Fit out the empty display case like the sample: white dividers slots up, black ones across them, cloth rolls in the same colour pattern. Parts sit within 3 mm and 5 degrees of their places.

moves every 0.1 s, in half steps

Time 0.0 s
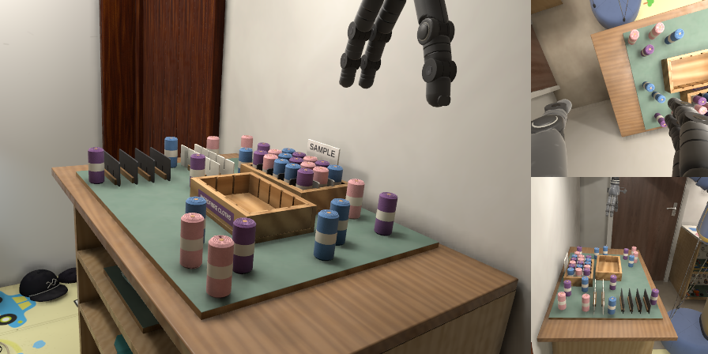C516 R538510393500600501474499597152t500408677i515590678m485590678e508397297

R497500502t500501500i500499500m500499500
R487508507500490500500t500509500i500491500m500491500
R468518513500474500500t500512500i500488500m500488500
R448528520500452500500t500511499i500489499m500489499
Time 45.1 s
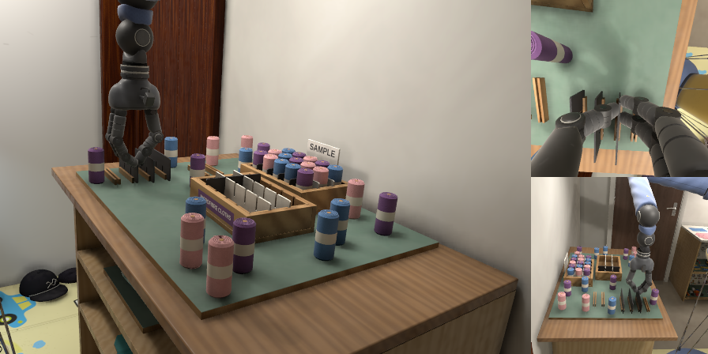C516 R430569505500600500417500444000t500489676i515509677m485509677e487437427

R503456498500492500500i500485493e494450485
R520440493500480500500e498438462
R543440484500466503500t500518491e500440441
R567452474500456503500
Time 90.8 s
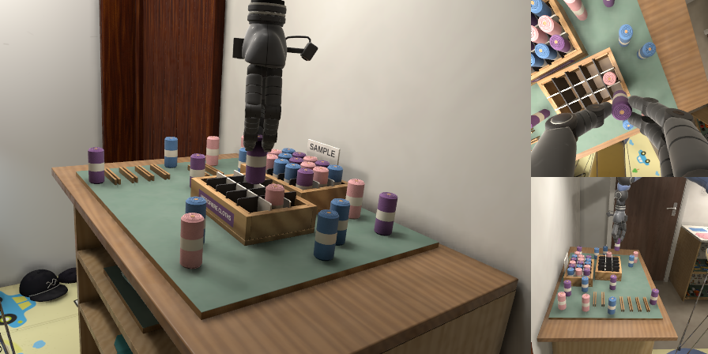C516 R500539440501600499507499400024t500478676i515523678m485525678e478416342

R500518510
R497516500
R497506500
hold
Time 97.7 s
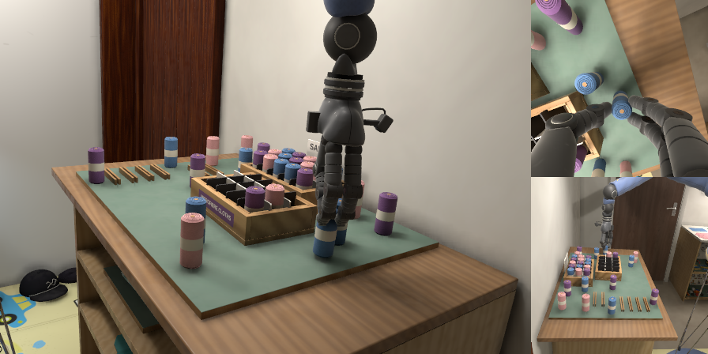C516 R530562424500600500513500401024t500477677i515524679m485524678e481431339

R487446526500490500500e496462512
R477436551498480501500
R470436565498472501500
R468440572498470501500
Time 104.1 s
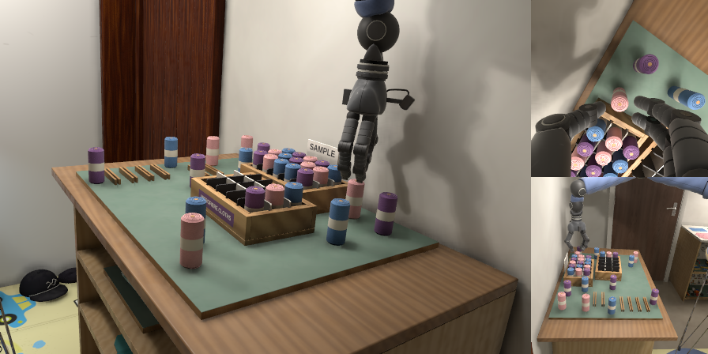C516 R552558473500600500454500411044t500466677i515533678m485532678e492437389

hold
hold
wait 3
R497500500
hold
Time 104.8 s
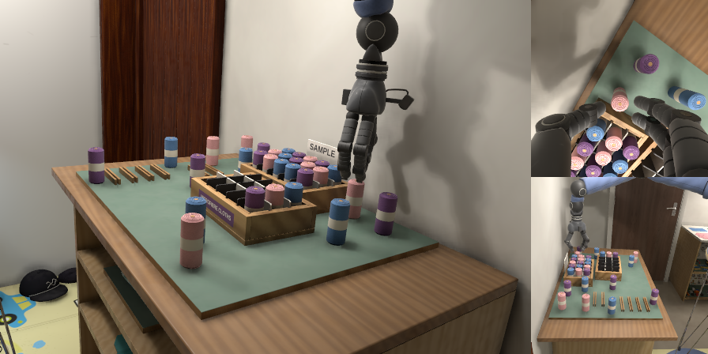C516 R552558473500600500454500411044t500466677i515533678m485532678e492437388

R497500500
hold
hold
R500514503t500505499i500496500m500496500
R502528503500498500500t500506499m500495500
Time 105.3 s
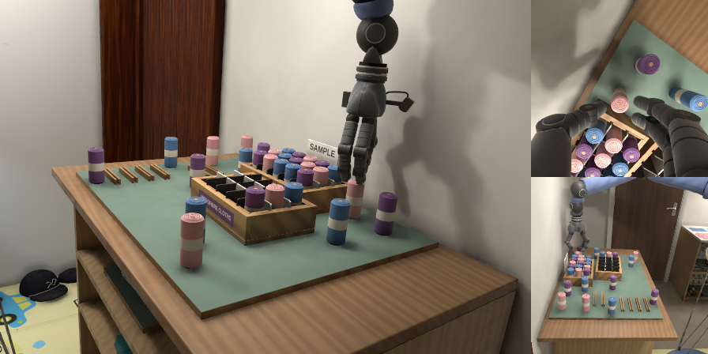C516 R552561473500600500454500411040t500468677i515531678m485531678e492438389

R500532503t500505500i500496500
R498524501t500504500i500496500m500495500
R498514501t500504500i500496500m500495500
Rt500505500i500496500m500495500
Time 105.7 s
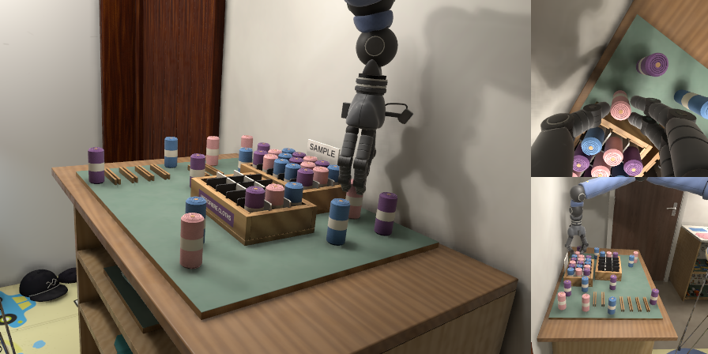C516 R552565474500600500455500411029t500474676i515526678m485525678e493441390

Rt500504500i500496500m500495500
Rt500499500i500496500m500500501
Ri500496500m500501500
Ri500499500m500500499
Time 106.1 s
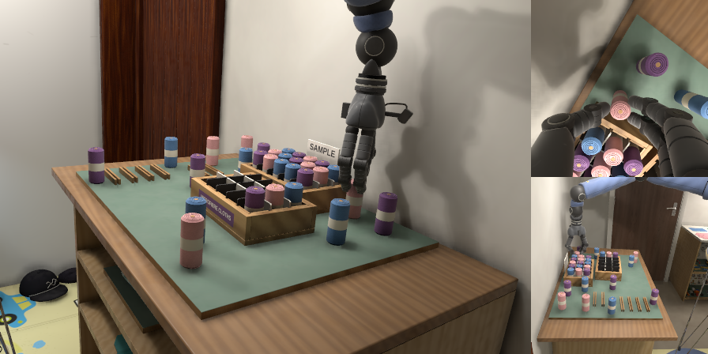C516 R552565474500600500455500411028t500473677i515523678m485524679e493441390

Rt500506499i500499500m500496499
R496498501t500509498i500498499m500493498
R496482501500502500500t500506499m500495499
R496460501500504500500i500496499m500495499
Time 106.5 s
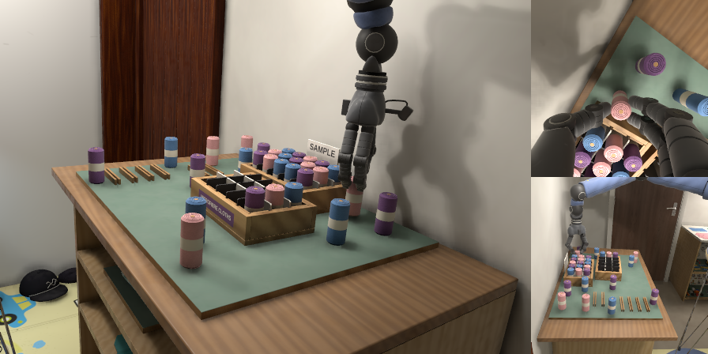C516 R552562474500600500454500411025t500475677i515523678m485523678e493440389

R485436496498512501500t500505498i500495498m500494498
R469422490498522501500t500506498
R448428483499530498500t500507498i500495498m500493498e488442462
R430442474498536501500t500508497e485440454
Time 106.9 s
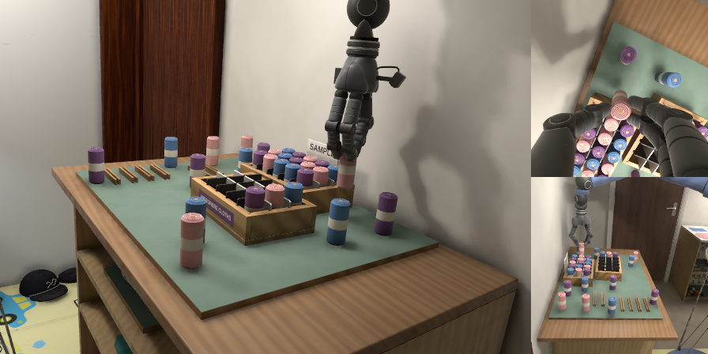C516 R544547470501600499438500422025t500475676i515522677m485522678e491430382

R416456471498540501500t500509497i500494498m500492498e486456449
R412470469498542501500e483456448
R408476467500542503500e483462448
R407478466500540503500t500509497e485482442
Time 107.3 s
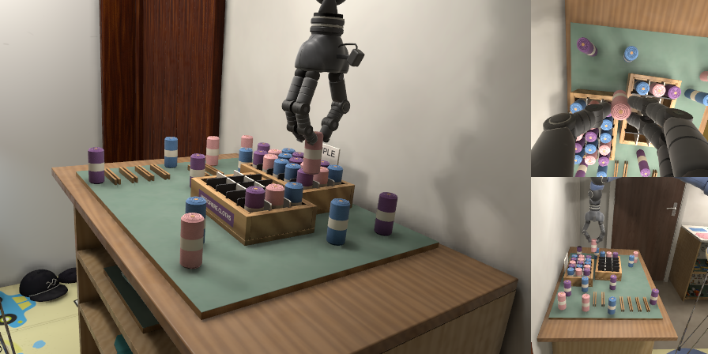C516 R524540463500600499416500445024t500476676i515522677m485522678e487420369

R407482466500534503500e483474448
R412488469500528503500e481464462
R423496474500518503500e484474467
R435506478
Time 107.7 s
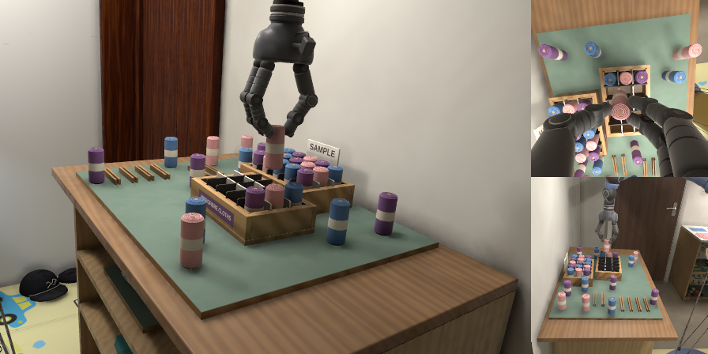C516 R507537457500600500408500461024t500476676i515522677m485522678e483414359

R462516488500502503500
R485524496t500507498i500495499m500493498
R498518501i500496499m500494498
R498506501498500501500t500506498
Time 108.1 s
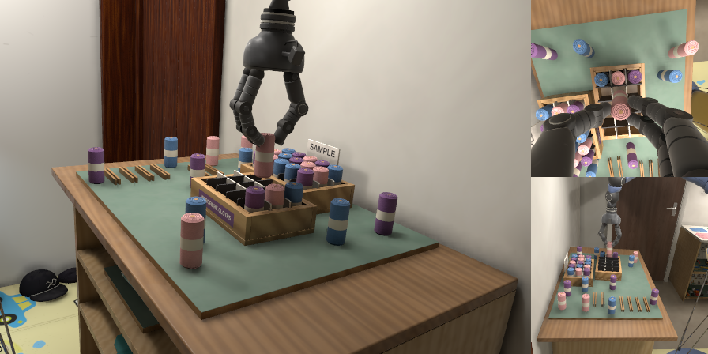C516 R504541455499600499408499461024t500476676i515523677m485522678e483416357

hold
hold
R497500502
hold
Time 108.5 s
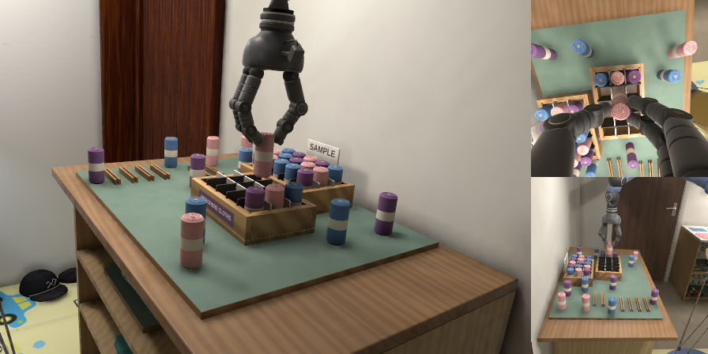C516 R504541455499600499408498461025t500475676i515523677m485522678e483416357

hold
hold
R498510501
R501522502500500497500
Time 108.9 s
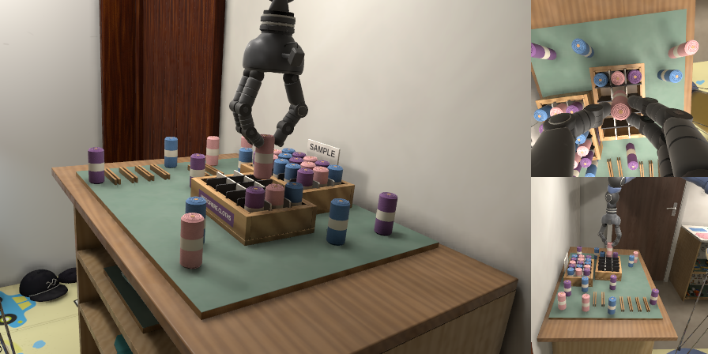C516 R504543455499600499408499461025t500475676i515523677m485522678e483417357

R501532502
R500536503
R497542502
R497548502
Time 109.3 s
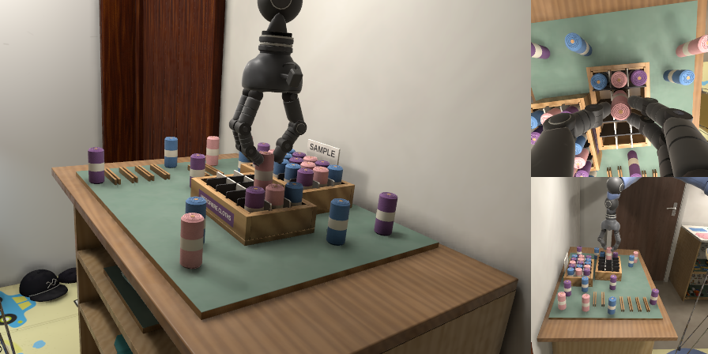C516 R504551456500600499408499461025t500475676i515523677m485522678e485422358

R498548501502500499500e506522501
R497546500
R498534501
R498526501
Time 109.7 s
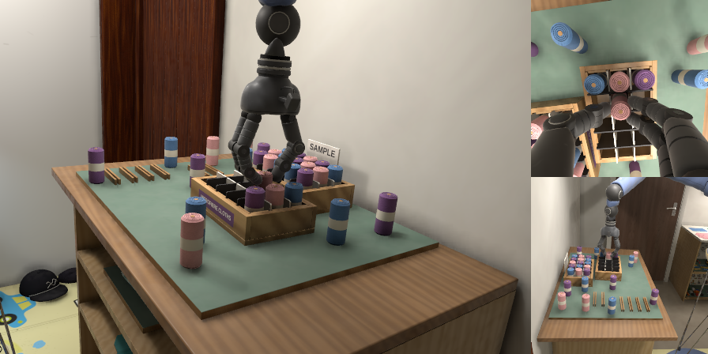C516 R505560456500600500408500461025t500475676i515523677m485522678e487427360

R497520500
R497514500
R498508501
R497506502
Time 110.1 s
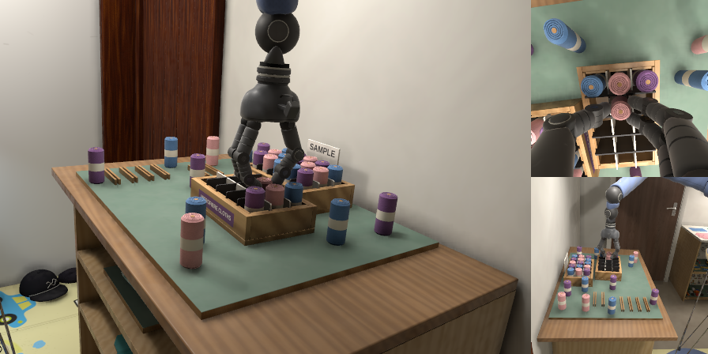C516 R504563455500600500408500461024t500475676i515522677m485522678e487429360

hold
Rt500508498i500495499m500493498
Rm500492498
Rt500509497i500494498
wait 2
R497500500
R497498500
R496498501
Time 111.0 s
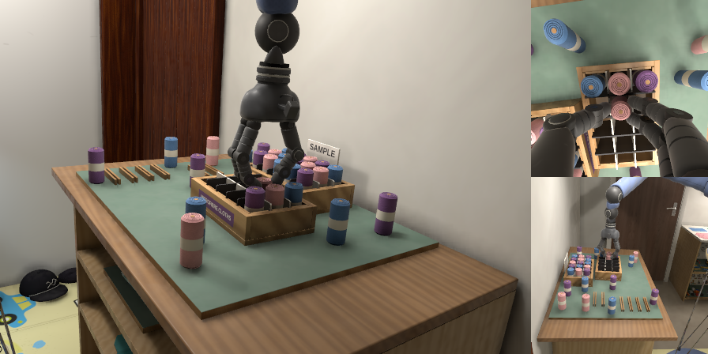C516 R504563455500600500408500461024t500476676i515522677m485522678e487429360

hold
R497502500
R497506500
hold
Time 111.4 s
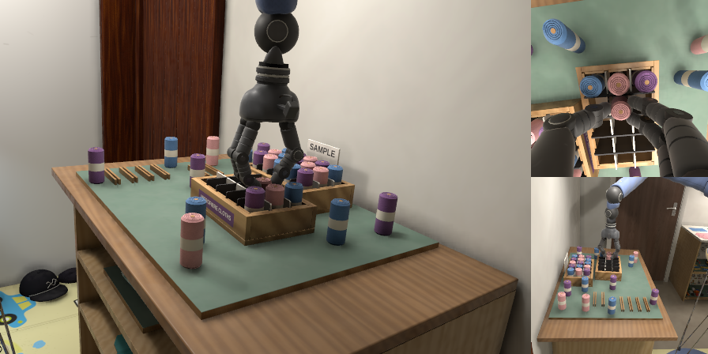C516 R504563455500600500408500461024t500476676i515522677m485522678e487430359

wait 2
Rt500504499i500497500m500496499
Rt500499500i500499500m500499500
Rt500499500i500502500m500502500
Rt500498500i500503500m500503500
Rt500497500i500504500m500504500
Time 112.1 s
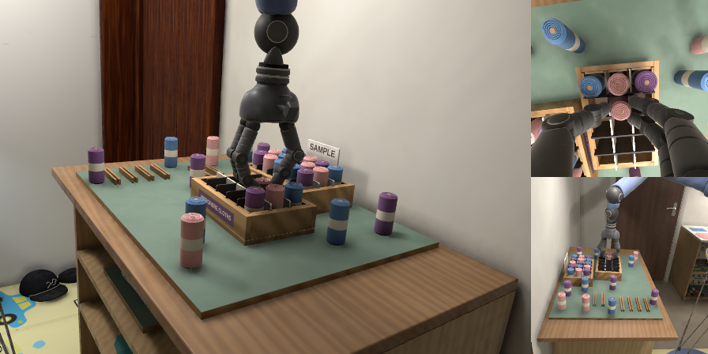C516 R504563455500600500408500461029t500473676i515524677m485524678e487430359

Rt500492500i500508500m500509500
hold
hold
Rm500502500
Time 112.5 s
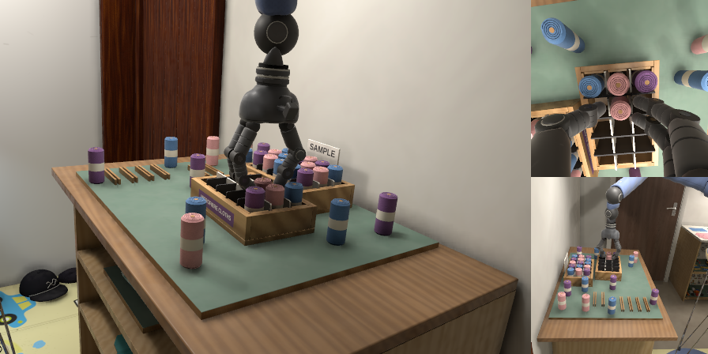C516 R504563455500600500408500461044t500466676i515532677m485532678e487430359

R498500501
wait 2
R498480501
R494458499
R478444486e484460474
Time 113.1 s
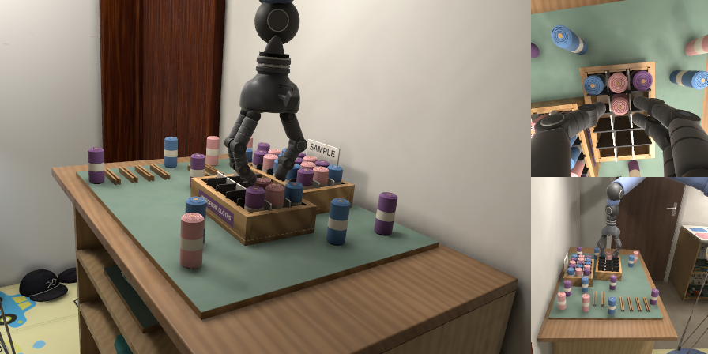C516 R504557454500600500408500461044t500466676i515532677m485532678e486427358

R459446470500498500500
R439468452i500501501
R426496437498496501500
R420508432e476500431
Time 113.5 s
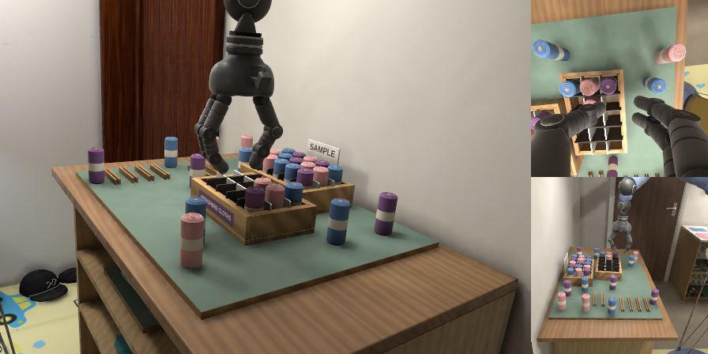C516 R490552442501600500409500459044t500466676i515533678m485532678e481423346

R422510435498498501500e475500434
R428514443498498501500e478506442
R442520456e484512453
R464526474e492516471
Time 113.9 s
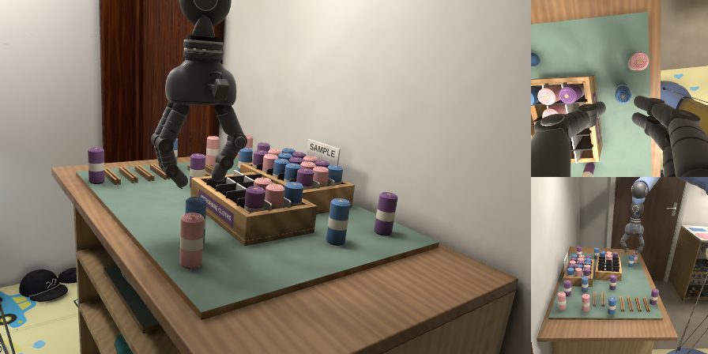C516 R476555431500600500409500458044t500466676i515533678m485532678e477424334

R487528492e500514486
R497518500e500508497
R498506501
hold
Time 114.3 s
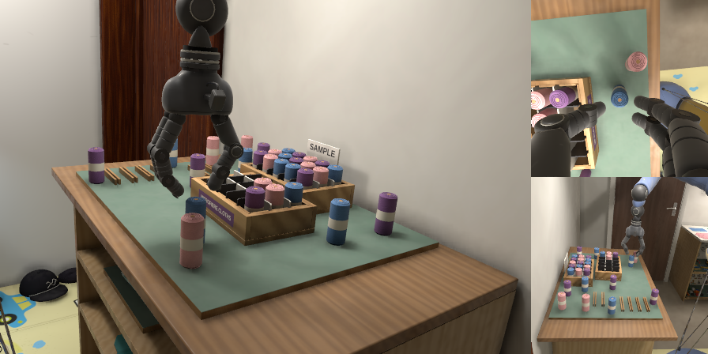C516 R475558430500600499409500458044t500466676i515533678m485532678e478426334

hold
hold
hold
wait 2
R497502502
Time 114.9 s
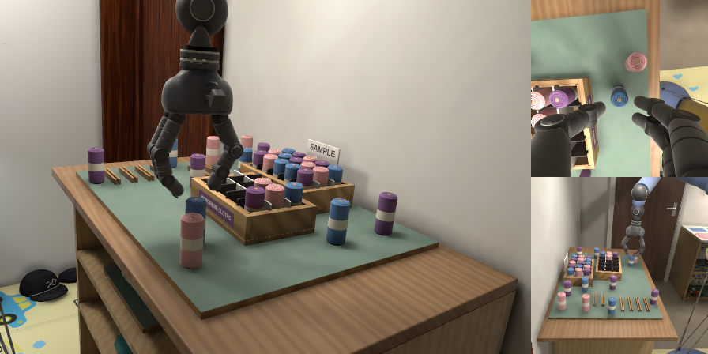C516 R475558430500600499409500458044t500466676i515533678m485532678e478426334

R498502504
hold
hold
hold
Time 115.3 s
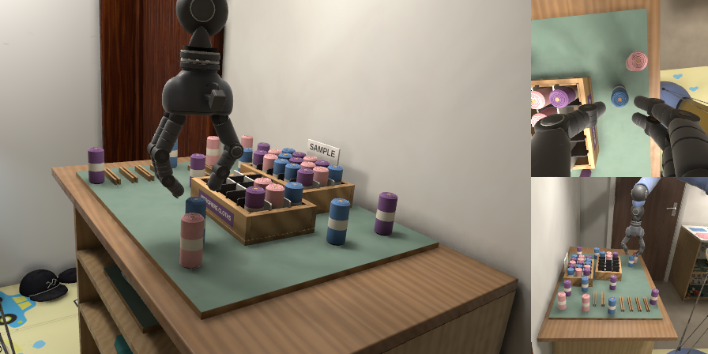C516 R475558430500600499409500458044t500466676i515533678m485532678e478427334

R498518501t500504500i500494500m500495500
R498534501502498499500
R500536503t500504500i500494500m500495500
R497528502500500500500t500504500i500494500m500495500
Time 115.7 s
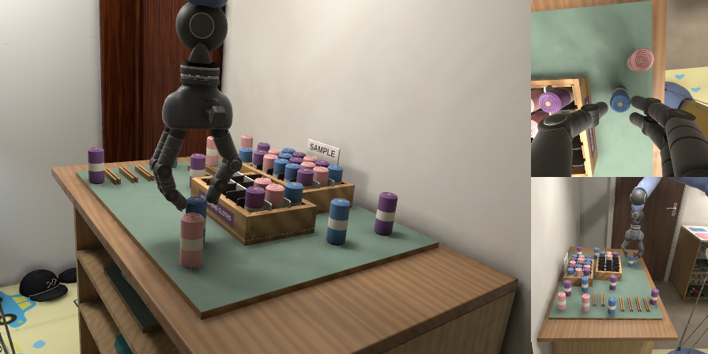C516 R476565431500600500409500458035t500470676i515527678m485527678e479431334

R497514502t500504500i500494500m500495500
R498504501t500504500i500494500m500495500
Rt500501500i500499499m500495500
Rt500499500m500495500
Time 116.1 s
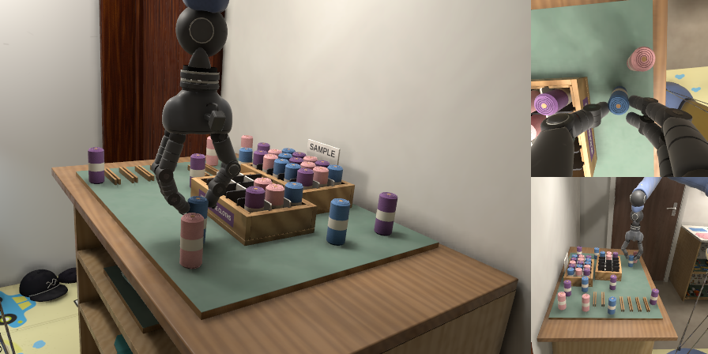C516 R476566431500600500409500458028t500472677i515524679m485522678e479432335

Rm500495500
Ri500499500m500495500
Ri500500501m500495500
Rm500495500
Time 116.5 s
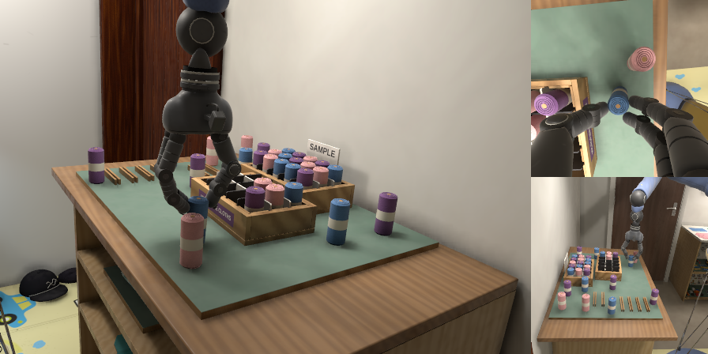C516 R476566431500600500409500458026t500471677i515524679m485516678e479432335

Rm500495500
Ri500500499m500495500
Rm500495500
Rm500495500
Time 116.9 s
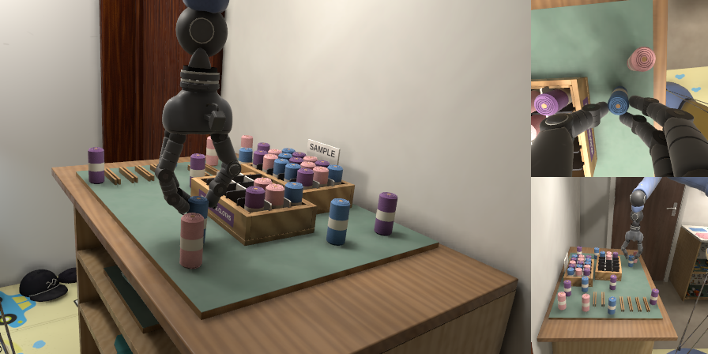C516 R476566431500600500409500458024t500471677i515525678m485510678e479432335

Rt500503499i500497499m500499499
Rt500507498i500493499m500497498
Rt500510497i500491498m500495497
Ri500491498
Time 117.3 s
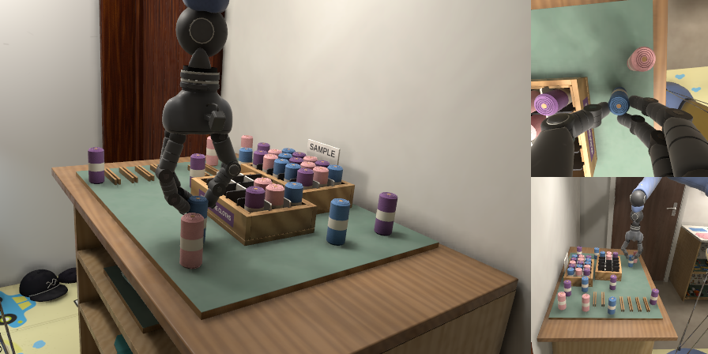C516 R476566431500600500409500458018t500474676i515524678m485506676e479432335

Ri500490497
R497498502
R497482502500498500500
R498462501500494500500e487468489
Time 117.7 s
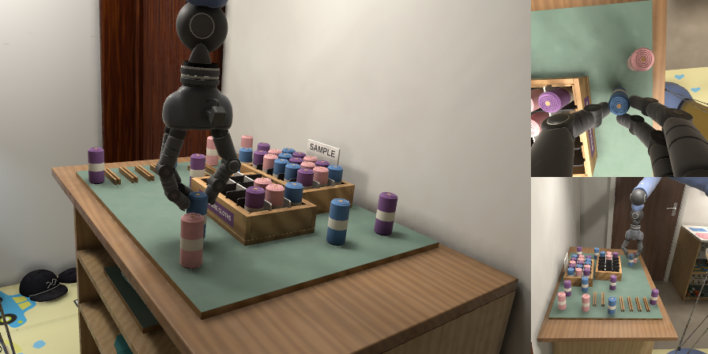C516 R476563431500600500410500457018t500474676i515523678m485506676e479431335

R502438506500482500500e484450494
R509422516498466501500e485442503
R525426536497452500500e495444528
R543438553496442498500e504446551
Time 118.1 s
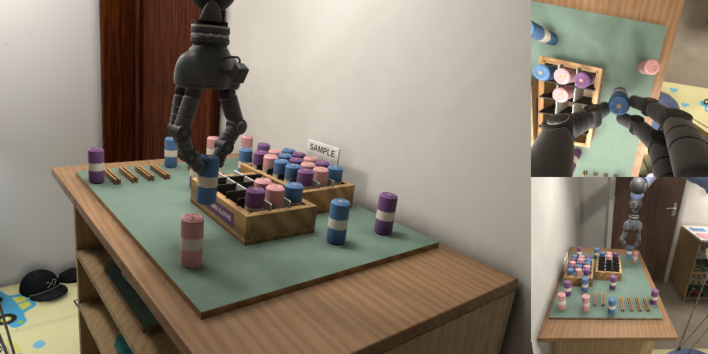C516 R480547436501600499427500432018t500474676i515523678m485506676e477419337

R551446565496442501500e508452560
R551454565497448500500e507460559
R544468555499462498500e507472551
R533486543499478498500e508486539
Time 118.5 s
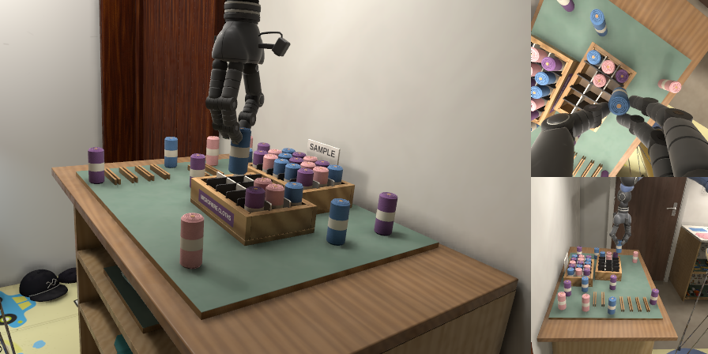C516 R491538449501600497454498411018t500474676i515523678m485506676e479410351

R517508524e507502524
R504522509
R498516501502500499500
hold
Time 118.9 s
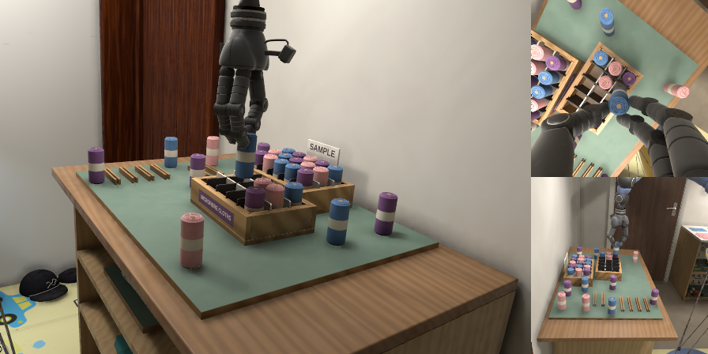C516 R493541451502600497456498410018t500474676i515523678m485506676e481412355

hold
hold
hold
hold
hold
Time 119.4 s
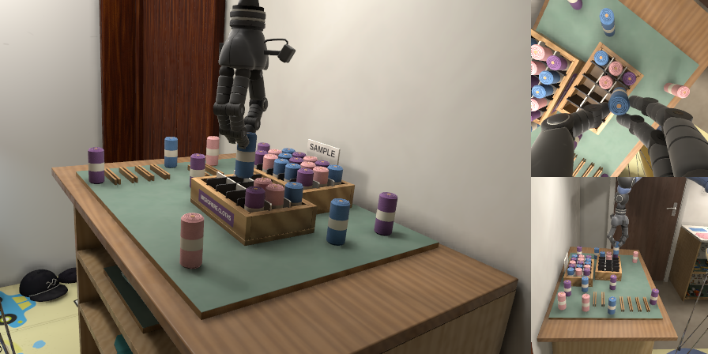C516 R493541451502600497456498410018t500474676i515523678m485506676e481412354

R496512501503502498500i500489496m500499499
R494524499507504495500
R494532499
R496538501
